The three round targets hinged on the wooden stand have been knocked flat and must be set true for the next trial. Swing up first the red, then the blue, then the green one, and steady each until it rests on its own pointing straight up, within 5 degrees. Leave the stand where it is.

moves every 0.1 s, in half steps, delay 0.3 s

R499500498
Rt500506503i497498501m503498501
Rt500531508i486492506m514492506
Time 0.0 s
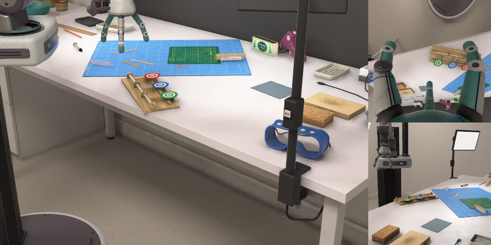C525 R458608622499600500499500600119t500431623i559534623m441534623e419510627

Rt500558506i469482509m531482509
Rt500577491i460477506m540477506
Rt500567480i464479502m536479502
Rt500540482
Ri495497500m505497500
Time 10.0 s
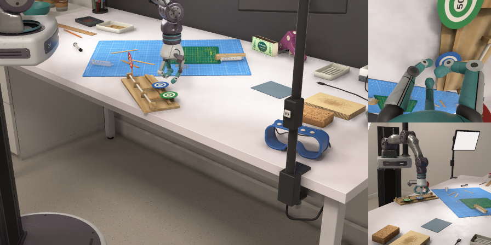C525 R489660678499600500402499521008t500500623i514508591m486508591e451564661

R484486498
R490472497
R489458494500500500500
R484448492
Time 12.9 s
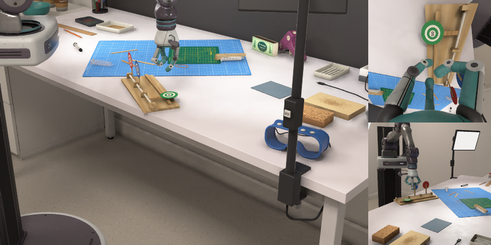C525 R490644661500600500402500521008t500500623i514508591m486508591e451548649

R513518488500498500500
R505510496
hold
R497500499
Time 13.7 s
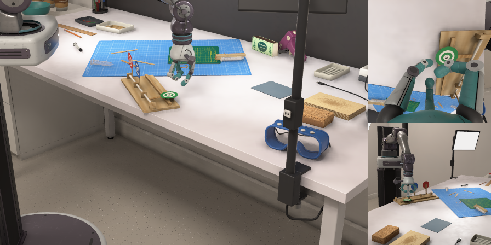C525 R498651655500600500402500520008t500500623i514508591m486508591e454558646

R496542500
R493548499
R490540497
R488524496501500497500
R481510497
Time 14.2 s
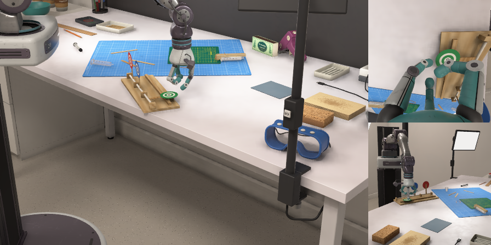C525 R497657656499600500402500520008t500500623i514508591m486508591e455563647

R480500498
R484486498
R490472496
R489458494
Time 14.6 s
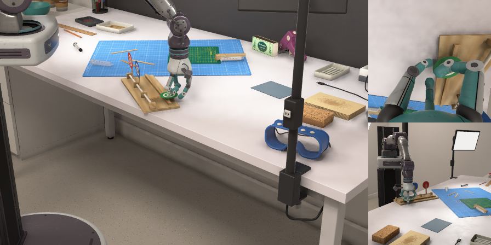C525 R495662655500600500402500520008t500500623i514508591m486508591e455563647

R484448492
R472440490
R462440487
R454446482501502502500
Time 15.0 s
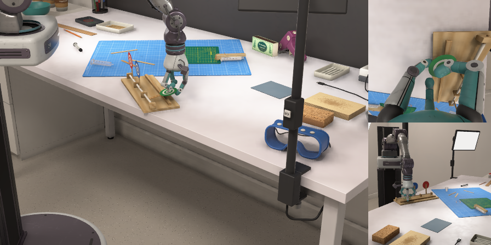C525 R492656655501600500402501520008t500500623i514508591m486508591e454555646

R449454480
R446464479501502502500
R447472481501502502500
R454482482
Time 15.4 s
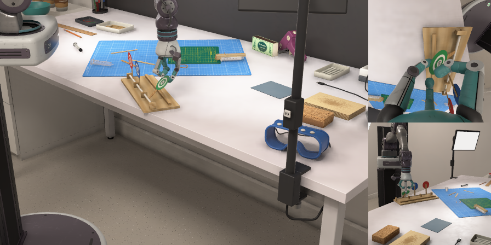C525 R485645652501600500402501521008t500500623i514508591m486508591e448541644

R462488485500502500500
R472494490500502500500
R480498493
hold
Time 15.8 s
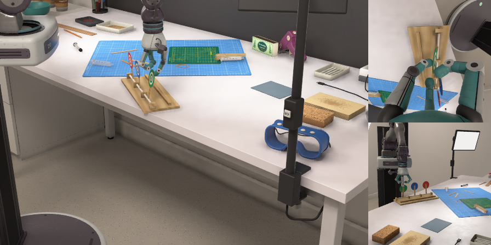C525 R475640649501600500402501522008t500500623i514508591m486508591e444534643

hold
hold
R512492504
R527480508500498500500
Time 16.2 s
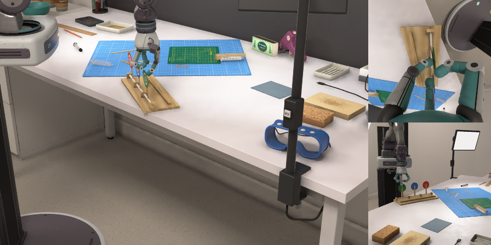C525 R472640648501600500403501523008t500500623i514508591m486508591e444533642

R539458512
R541438511500498500500
R534424510
R523420508
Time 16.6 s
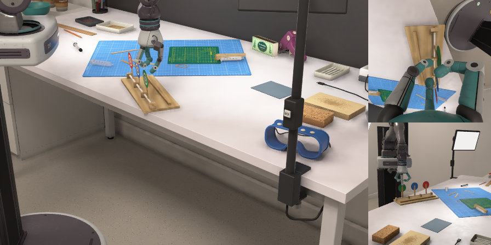C525 R477636649500600500402500522008t500500623i514508591m486508591e443532643

R512434504
R504454500
R502476499
hold
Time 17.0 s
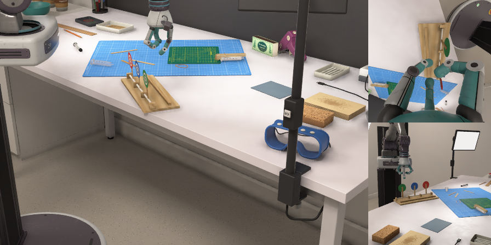C525 R482621651500600500402500521008t500500623i514508591m486508591e439527643

hold
hold
Rt500499500
Rt500490503i503502509m497502509
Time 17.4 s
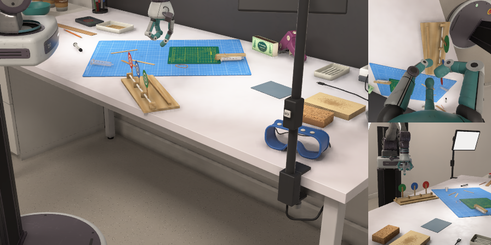C525 R483618651500600500402500521008t500500623i514508591m486508591e438526642

Rt500468507i515509526m485509526
Rt500446504i534519532m466519532
Rt500448499i541524523m459524523
Rt500460493i530517509m470517509
Ri517510499m483510499
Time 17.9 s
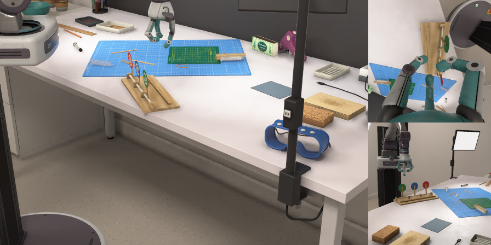C525 R483618651500600500402500521046t500471630i526515615m474515615e438526642

hold
hold
hold
hold
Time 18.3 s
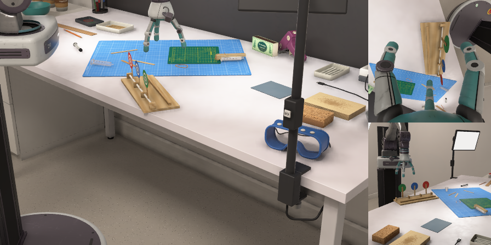C525 R483618651500600500402500521119t500432624i558533624m442533624e438526642

hold
hold
hold
hold
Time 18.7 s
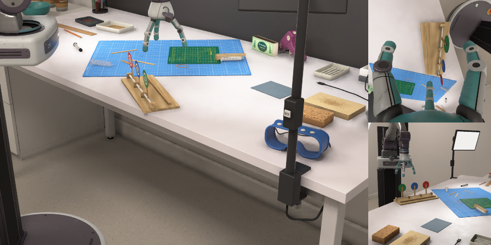C525 R483618651500600500402500521119t500431623i559534623m441534623e438526642

hold
hold
hold
hold
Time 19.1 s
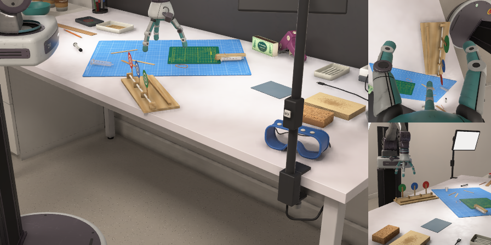C525 R483618651500600500402500521119t500431623i559534623m441534623e438526642

done
